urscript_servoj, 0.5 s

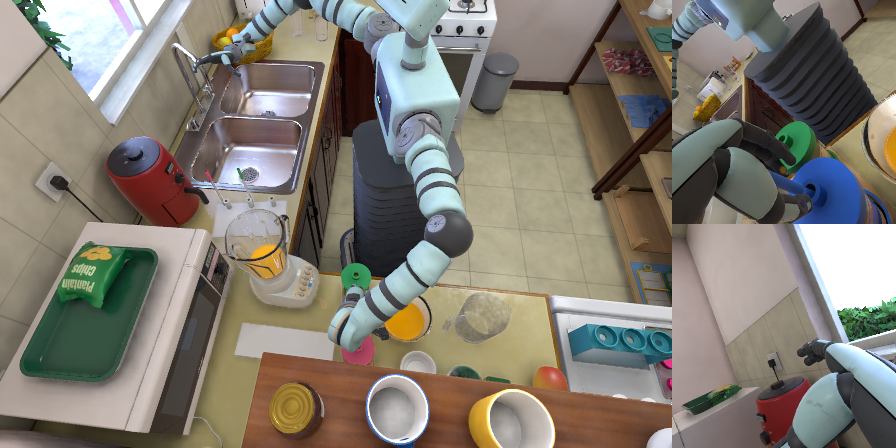R joints 92 66 -125 68 -98 -72 -45, 585 -261 1274, 0 98 -19, 94 7 35, 81, tips 13 -31 89, 18 110 90, 3 110 91. L joints 44 106 -83 81 -61 101 16, 234 542 1094, -5 -7 -100, 16 98 -8, 30, tips 12 -18 104, 20 -60 105, 5 -61 105. Torso joints 417. Base. Camera 289 850 2026, -3 -52 -85, -99 13 -5
servoj([1.6031, 1.1483, -2.1873, 1.1922, -1.7124, -1.2510, -0.7932]) # right
rq_move(0) # right
set_thumb([0.013, -0.031, 0.089]) # right
set_index([0.018, 0.110, 0.090]) # right
set_middle([0.003, 0.110, 0.091]) # right
servoj([0.7704, 1.8514, -1.4485, 1.4188, -1.0607, 1.7589, 0.2804]) # left
rq_move(161) # left
set_thumb([0.012, -0.018, 0.104]) # left
set_index([0.020, -0.060, 0.105]) # left
set_middle([0.005, -0.061, 0.105]) # left
set_torso([0.417])
set_base([0.000, 0.000, 0.0000])

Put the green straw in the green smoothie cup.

set_middle([0.003, 0.111, 0.091]) # right
servoj([0.8206, 1.9307, -1.3857, 1.4620, -1.1258, 1.8794, 0.3050]) # left
rq_move(160) # left
set_thumb([0.013, -0.018, 0.104]) # left
set_base([0.000, 0.000, 0.0001])
